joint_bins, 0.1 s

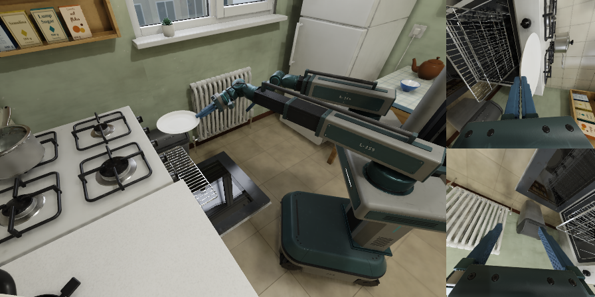R joints 20 4 11 0 -56 0, 566 -356 793, 52 -19 -83, 34 94 -1, 80. L joints -32 124 138 -63 -69 -10, 791 -57 892, 74 52 -42, 35 24 91, 3. Torso joints 503. Camera 493 714 1441, 17 -71 -68, -98 -21 -2

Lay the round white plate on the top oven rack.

128 128 128 128 128 128 255 128 128 128 128 128 128 0 120
